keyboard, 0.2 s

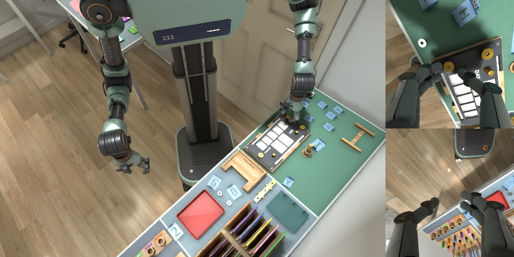R -298 866 324, 0 100 0, 99 0 12, 41, tips 0 -30 145, 12 28 147, -12 28 147. L 349 1011 621, 0 100 0, 33 0 -94, 29, tips 0 24 145, 12 -22 146, -12 -23 146. Base. Camera 1069, -8 87 49, 100 10 0

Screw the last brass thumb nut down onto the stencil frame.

L> a12 r1 s16 q21 x1
